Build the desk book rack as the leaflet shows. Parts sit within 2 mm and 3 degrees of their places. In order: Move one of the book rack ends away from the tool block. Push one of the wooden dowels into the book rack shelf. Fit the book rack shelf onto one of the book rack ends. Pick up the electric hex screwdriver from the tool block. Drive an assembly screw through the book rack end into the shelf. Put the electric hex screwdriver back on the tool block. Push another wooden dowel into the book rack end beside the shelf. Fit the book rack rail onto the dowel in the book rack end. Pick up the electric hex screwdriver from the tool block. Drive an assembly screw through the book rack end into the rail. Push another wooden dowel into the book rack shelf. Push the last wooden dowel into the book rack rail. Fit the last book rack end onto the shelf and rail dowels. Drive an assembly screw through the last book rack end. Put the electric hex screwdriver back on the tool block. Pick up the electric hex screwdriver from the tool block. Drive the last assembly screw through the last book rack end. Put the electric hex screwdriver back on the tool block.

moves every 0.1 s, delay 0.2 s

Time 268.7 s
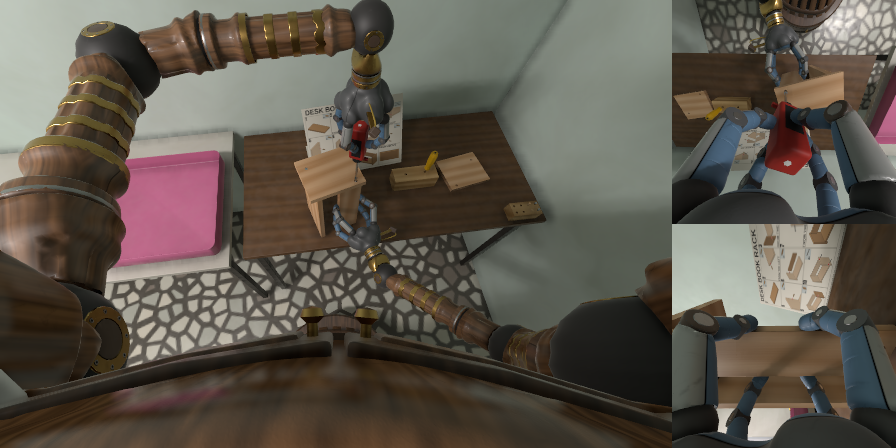C565 R508733374458500591435570470101t500438677i552488676m492559677r441509677e594668251 L512646378502600499440500420034t500527676i521493675m489473677r468506678e410576355

Rt498532490
Rt498532490
Rt498532490 Li462509470m513545466r550492464
Rt498532490
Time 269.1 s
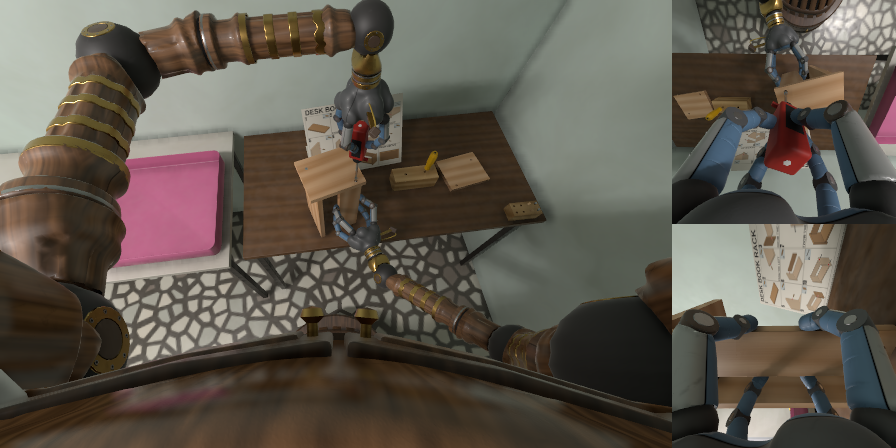C565 R508733374458500591435570470101t500438677i552488676m492559677r441509677e594668251 L512646378502600499440500420034t500527676i521494675m490473677r468506678e410576355

Rt498532490
Rt498532490
Rt498532490
Rt498532490
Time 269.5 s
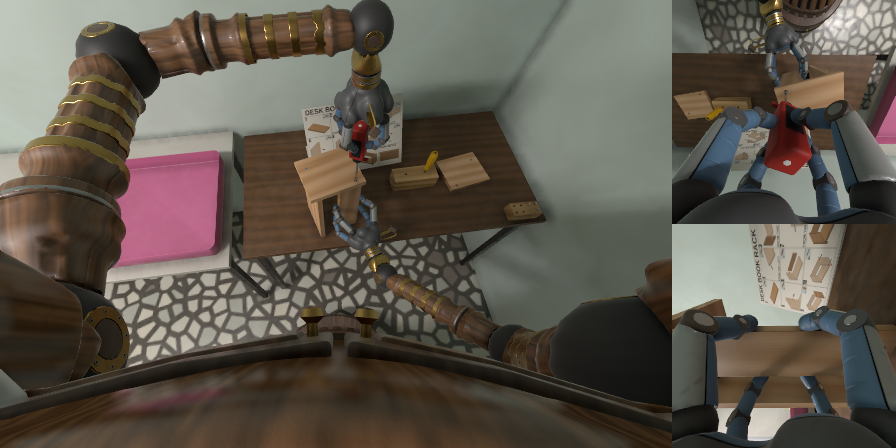C565 R508733374458500591435570470101t500438677i552488676m492559677r441509677e594668251 L512646378502600499440500420034t500527676i521494675m490473677r468506678e410576355

Rt498532490 Lr550491464
Rt498532490
Rt498532490
Rt498532490
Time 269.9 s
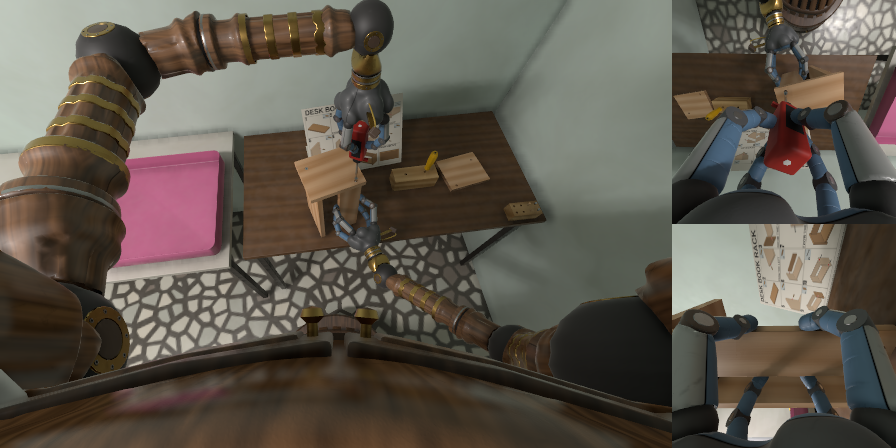C565 R508733374458500591435570470101t500438677i552488676m492559677r441509677e594668251 L512646378502600499440500420034t500527676i522494675m491473677r468506678e410576355

Rt498532490 L500505497500502499500
Rt498532490 L501507496501502500500
Rt498532490 L503508494502503501500t499470481i462510471m514545467r550490464
Rt498532490 L503508493502503501500
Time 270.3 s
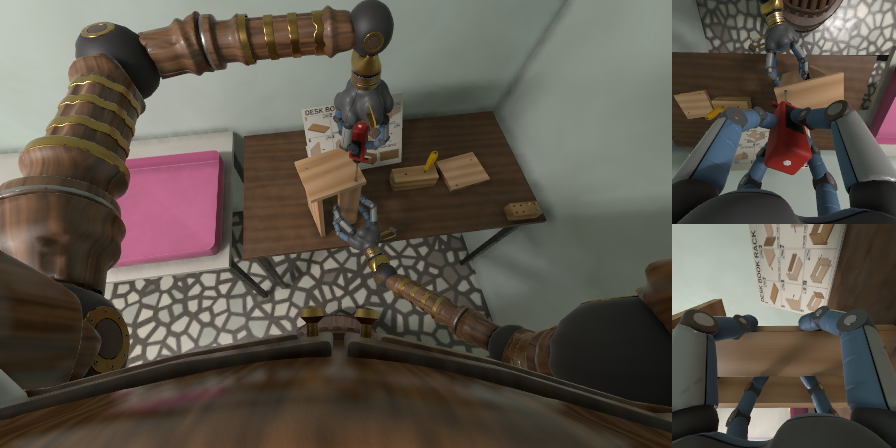C565 R508733374459500591435570471101t500438677i552488676m492559677r441509677e594668251 L513647377501600501441501419034t500527676i521494675m490473677r468506678e410576355

Rt498532490 L503509493502503501500
Rt498532490 L503509494503503501500i461506470m510545467r550494465
Rt498532490m531455479 L502509494
Rt498532490 L501508496501503500500
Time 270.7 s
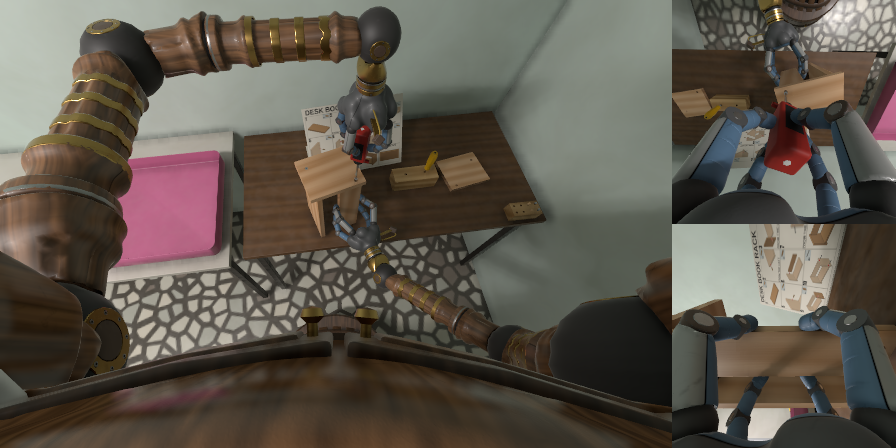C565 R508733374459500591435570471101t500438677i552488676m492559677r441509677e593668251 L514647376499600505441503420033t500526676i520493675m488473677r468507678e412575356

Rt498532490 L500508498
Rt498532490 L500508498i466511473m518545467r552489464
Rt498532490 L500508498
Rt498532490 L501508498i468513474m522545467r553487464
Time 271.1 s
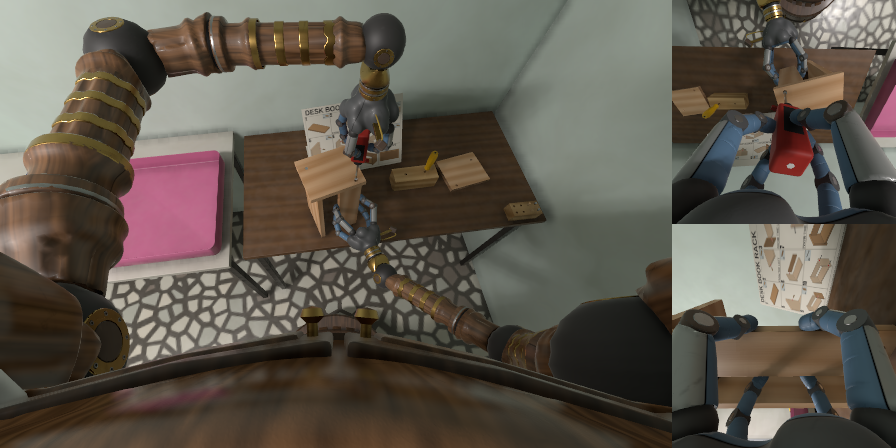C565 R508733374459500591435570471101t500438677i552488676m492559677r441509677e593668251 L514648375497600506441503419032t500526675i517490673m482474676r466510678e413575356

Rt498532490 L501508498
Rt498532490 L500508498i468514475r553486464
Rt498532490 L500509498
Rt498532490 Lt499472482i468515474m523545467r553485463
